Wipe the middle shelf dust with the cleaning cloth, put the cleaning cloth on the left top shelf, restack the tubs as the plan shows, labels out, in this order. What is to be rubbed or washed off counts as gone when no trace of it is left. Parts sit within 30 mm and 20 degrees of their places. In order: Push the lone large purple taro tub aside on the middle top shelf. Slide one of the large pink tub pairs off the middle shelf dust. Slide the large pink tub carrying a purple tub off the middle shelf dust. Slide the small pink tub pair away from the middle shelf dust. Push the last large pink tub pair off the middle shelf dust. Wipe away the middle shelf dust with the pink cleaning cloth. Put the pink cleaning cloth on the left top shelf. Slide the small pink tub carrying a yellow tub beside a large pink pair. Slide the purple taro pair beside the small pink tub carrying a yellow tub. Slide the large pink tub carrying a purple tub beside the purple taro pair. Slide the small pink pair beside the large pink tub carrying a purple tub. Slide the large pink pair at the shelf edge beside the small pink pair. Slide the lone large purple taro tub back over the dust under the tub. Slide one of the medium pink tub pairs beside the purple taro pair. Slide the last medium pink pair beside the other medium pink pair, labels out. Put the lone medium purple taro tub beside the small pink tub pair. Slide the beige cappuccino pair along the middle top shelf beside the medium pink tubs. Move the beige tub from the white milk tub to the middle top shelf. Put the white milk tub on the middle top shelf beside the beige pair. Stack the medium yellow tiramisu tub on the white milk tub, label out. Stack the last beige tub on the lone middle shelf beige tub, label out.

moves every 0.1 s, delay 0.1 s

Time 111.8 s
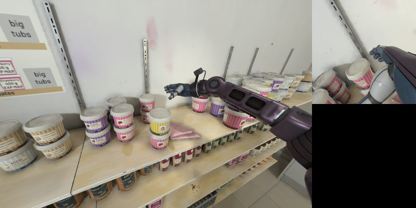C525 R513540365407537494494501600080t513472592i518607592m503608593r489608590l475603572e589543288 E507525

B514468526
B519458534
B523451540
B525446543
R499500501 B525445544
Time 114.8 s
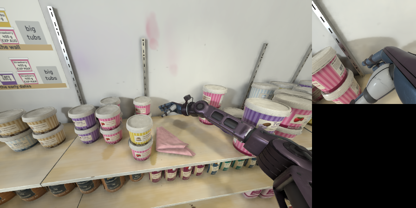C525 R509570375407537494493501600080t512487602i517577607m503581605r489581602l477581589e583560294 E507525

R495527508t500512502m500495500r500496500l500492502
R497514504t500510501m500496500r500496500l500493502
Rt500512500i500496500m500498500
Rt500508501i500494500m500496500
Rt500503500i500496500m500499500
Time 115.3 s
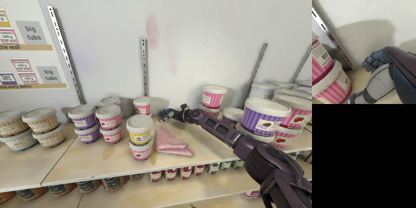C525 R508580378407537494494501600056t512503605i518573605m503572605r489572602l477573592e578568297 E507525

Rt500503500i500498500m500499500
R492500498501500499500t501515499i500493500m500496500
R481501497t500501500i500499500m500499500
R472501495t500499500i500502500m500501500
R469501495
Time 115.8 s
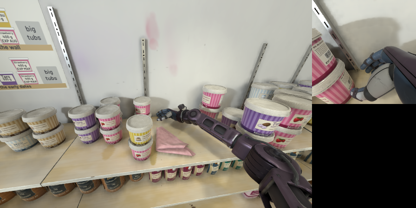C525 R504580378408538494494500600042t513512605i518567605m503568605r489571602l477573592e577567297 E507525

R472501495500501499500
R478500496
R484499498
R486499498
R486499498
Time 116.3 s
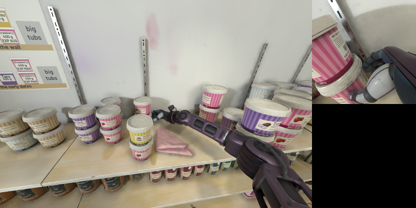C525 R494581376408538495494500600050t512508605i518571605m503571605r489571602l477573592e573565299 E507525

R484500498
R482500498
R482500498
R486499498i500499500
R492500498t501501499
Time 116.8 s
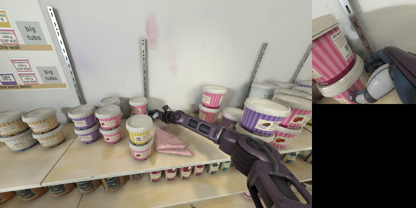C525 R487581376408538495494500600051t512507605i517571605m503571605r489571602l477573592e569564301 E507525

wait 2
Ri501498500
Rt501501500
hold
R503498499t501502501
R513496499501501498500
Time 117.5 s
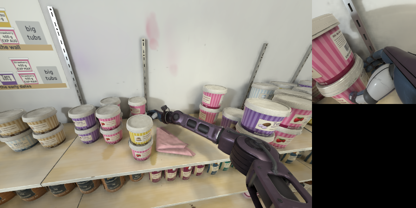C525 R486581376408538495494500600050t513507604i518571605m503571605r489571602l477573592e568563301 E507525

R525494499501504495500t500501501
R535490498501508490500i499500500e522459488
R533490497500508490500t499499500i499501500e518459489
R520493497500505494500e512482493
Re506508498
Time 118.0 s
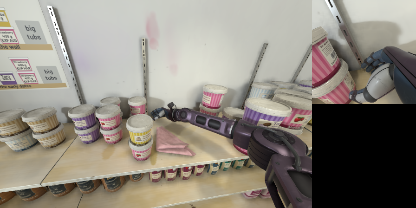C525 R499577376412547503502499600049t513509605i518570605m503571605r489571602l477573592e576551297 E507525

Re504521500
Re502525502
Re503527500
hold
hold
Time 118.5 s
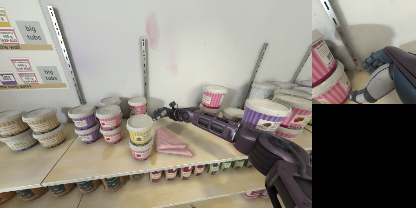C525 R500578376413548504504499600050t513508605i517570605m503571605r489571602l477573592e578560297 E507525

hold
Rt500499500i500502500m500501500r500501500l500501500
R505498499500504496500t500487500i500513500m500513500r500513500l500508498
R517495498499509492500t500481499i500518499m500519500r500517500l500512495
R525492496499512489500
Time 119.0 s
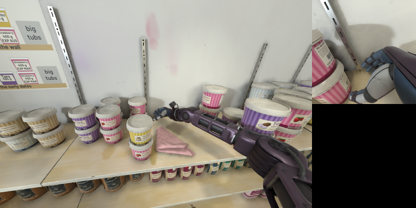C525 R501578376413550505505499600055t512505605i517574605m503573606r489574603l477575591e578560297 E507525

R525494494498513488500r500507499l500507496e513517494
R524495494498515488500r500504500
R528498497497518490500l499505497
R528496497498519492500
R529498495498520494500
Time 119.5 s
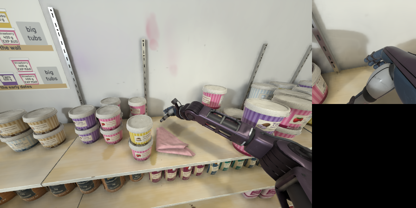C525 R514576375427565522528499596080t512489603i517589604m503589605r489590602l477584588e584560294 E507525

R530498493499520498500
R530500493500520501500
R529502494503519505500
R527503495505518507500
R526504495507518508500
